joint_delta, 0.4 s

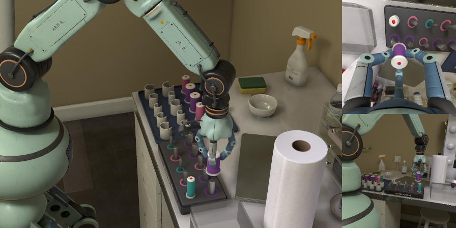R joints 28 32 97 6 44 -99, 443 -248 145, 0 0 -100, 40 92 0, 29, tips 0 -22 146, 20 11 146, -19 11 146. Torso joints 271. Base. Camera 88 -1325 1101, 17 79 -58, 98 -22 0

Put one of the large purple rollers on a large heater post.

R518504495497502485485t500507497i491494496m508496496 B500500500
